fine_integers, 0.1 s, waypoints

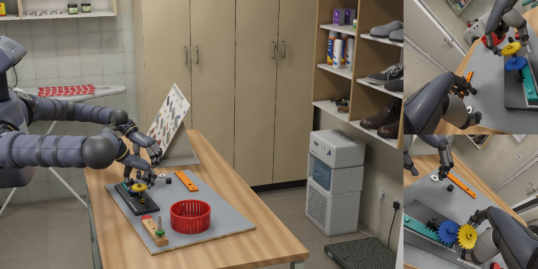R 488 -39 74, 0 -1 -100, 98 18 0, 51, tips 15 13 124, 24 79 125, 6 79 125, -10 42 56, -22 41 51. L 536 143 78, 18 -18 -97, -69 68 -26, 45, tips 15 -17 124, 21 -77 126, 4 -77 125, -12 -78 122, -27 -80 109. Base. Camera 399 -1708 828, 18 93 -32, 98 -19 -1
48815,-3941,7441,20116,24009,-107,5084,1508,1316,12443,2400,7888,12517,587,7913,12546,-1043,4220,5587,-2183,4131,5092,53564,14333,7776,-11622,27893,-3646,4491,1514,-1685,12418,2091,-7693,12552,417,-7658,12535,-1238,-7768,12167,-2734,-7962,10934,0,0,0

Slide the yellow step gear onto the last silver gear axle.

48815,-3960,7464,20076,24177,-39,3682,1621,2787,12315,2276,7089,12446,610,7166,12408,-973,4175,5609,-2139,4128,5087,53517,14380,7787,-11578,27820,-3698,4516,1528,-1597,12429,2090,-7710,12554,411,-7720,12537,-1241,-7765,12163,-2733,-7966,10932,-24,0,-7
